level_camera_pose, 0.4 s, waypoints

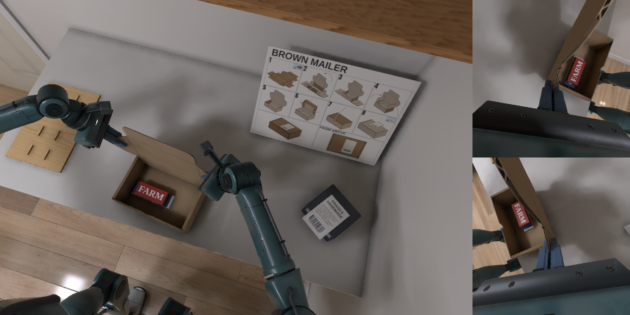R -75 824 258, -43 86 28, 57 1 82, 2. L -314 824 360, 48 87 -10, -18 -2 -98, 2. Base. Camera 1792, 0 93 36, 100 0 0
R481706315457586528557501582002 L421706340548587490482498402002 B500500500

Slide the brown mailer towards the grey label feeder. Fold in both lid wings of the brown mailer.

R478706312479587545592502540000 L422706336546587517537499407000
